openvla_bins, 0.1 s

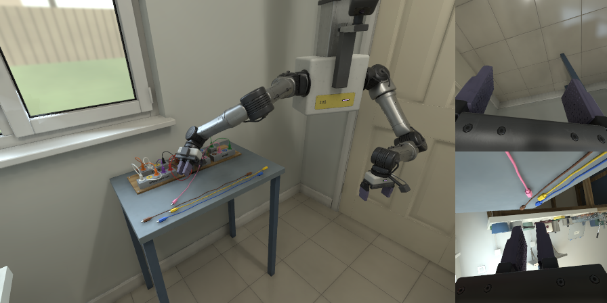R -185 85 948, -26 88 -39, 92 11 -37, 17. L 618 181 955, 5 90 43, -99 11 -12, 94. Base. Camera 1371, -5 -90 -43

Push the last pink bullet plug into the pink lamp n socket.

125 137 125 126 127 129 45 128 128 128 128 128 128 255 128 128 128
